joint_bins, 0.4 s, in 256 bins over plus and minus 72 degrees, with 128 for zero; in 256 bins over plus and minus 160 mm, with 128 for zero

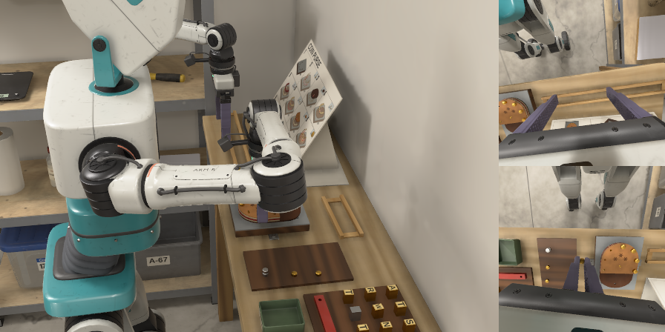R joints 101 27 -97 114 -82 85 -84, 371 -71 96, 0 -1 -100, 18 98 -1, 12. L joints 109 75 -99 127 100 -95 49, 344 314 128, 0 0 -100, 5 100 0, 120. Torso joints 384. Base. Camera 102 -1215 957, 17 83 -53, 98 -20 0

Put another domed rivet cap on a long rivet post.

127 105 129 115 129 127 138 0 128 128 128 128 128 128 128 240 128 128 128 128
